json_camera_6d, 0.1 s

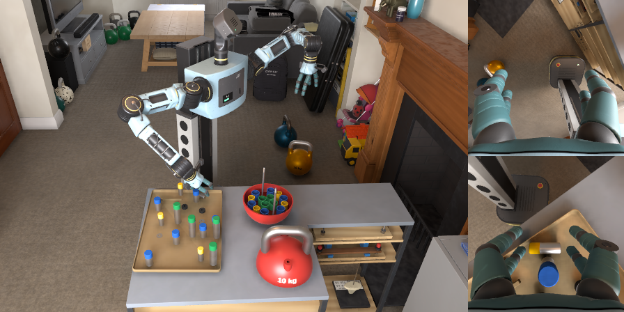R -145 140 1772, 28 44 85, 84 32 -44, 69, tips 19 -43 131, 19 43 131, -19 43 131, -19 -43 131. L 354 -333 1941, -2 83 56, -61 43 -66, 112, tips 19 66 131, 19 -66 131, -19 -66 131, -19 66 131. Base. Camera 1158, 2 -83 -56
{"right": {"position": [-0.145, 0.140, 1.772], "rotation": [0.469, -0.838, 0.280, 0.837, 0.319, -0.445], "gripper": 0.069, "thumb": [0.019, -0.043, 0.131], "index": [0.019, 0.043, 0.131], "middle": [-0.019, 0.043, 0.131], "ring": [-0.019, -0.043, 0.131]}, "left": {"position": [0.354, -0.333, 1.941], "rotation": [0.793, 0.353, -0.496, -0.608, 0.434, -0.665], "gripper": 0.112, "thumb": [0.019, 0.066, 0.131], "index": [0.019, -0.066, 0.131], "middle": [-0.019, -0.066, 0.131], "ring": [-0.019, 0.066, 0.131]}, "base": [0.000, 0.000, 0.000]}

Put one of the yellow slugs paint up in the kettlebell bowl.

{"right": {"position": [-0.146, 0.154, 1.780], "rotation": [0.469, -0.836, 0.284, 0.837, 0.318, -0.446], "gripper": 0.070, "thumb": [0.019, -0.043, 0.131], "index": [0.019, 0.043, 0.131], "middle": [-0.019, 0.043, 0.131], "ring": [-0.019, -0.043, 0.131]}, "left": {"position": [0.353, -0.333, 1.941], "rotation": [0.793, 0.352, -0.496, -0.608, 0.434, -0.665], "gripper": 0.112, "thumb": [0.019, 0.066, 0.131], "index": [0.019, -0.066, 0.131], "middle": [-0.019, -0.066, 0.131], "ring": [-0.019, 0.066, 0.131]}, "base": [0.000, 0.000, 0.001]}
